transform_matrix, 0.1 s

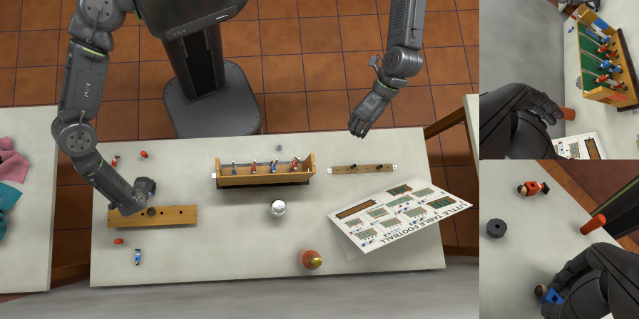R 377 -377 660, 19 -7 -98, -92 35 -21, 11, tips 13 24 104, 17 48 106, 3 48 105, -11 43 103, -23 45 92. L 502 319 990, 33 9 -94, -26 97 0, 50, tips 12 -8 104, 17 -71 105, 4 -71 105, -10 -71 102, -23 -73 92. Base. Camera 658 -115 1946, -20 8 -98, 39 92 0
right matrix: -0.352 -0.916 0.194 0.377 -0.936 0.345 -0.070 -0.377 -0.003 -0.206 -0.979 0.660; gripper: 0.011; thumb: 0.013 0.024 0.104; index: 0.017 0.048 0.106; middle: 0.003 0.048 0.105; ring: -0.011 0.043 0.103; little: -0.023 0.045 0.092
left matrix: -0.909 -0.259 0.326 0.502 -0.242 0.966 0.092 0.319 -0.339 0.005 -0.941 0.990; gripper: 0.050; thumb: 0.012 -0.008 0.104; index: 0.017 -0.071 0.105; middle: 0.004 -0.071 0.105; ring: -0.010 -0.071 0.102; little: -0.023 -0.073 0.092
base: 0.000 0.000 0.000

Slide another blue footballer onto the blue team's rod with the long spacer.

right matrix: -0.352 -0.916 0.193 0.377 -0.936 0.345 -0.070 -0.377 -0.003 -0.206 -0.979 0.660; gripper: 0.000; thumb: 0.015 0.044 0.097; index: 0.017 0.038 0.102; middle: 0.003 0.043 0.103; ring: -0.011 0.042 0.102; little: -0.023 0.046 0.092
left matrix: -0.909 -0.259 0.326 0.502 -0.243 0.966 0.092 0.319 -0.339 0.004 -0.941 0.990; gripper: 0.051; thumb: 0.013 -0.007 0.104; little: -0.023 -0.072 0.092
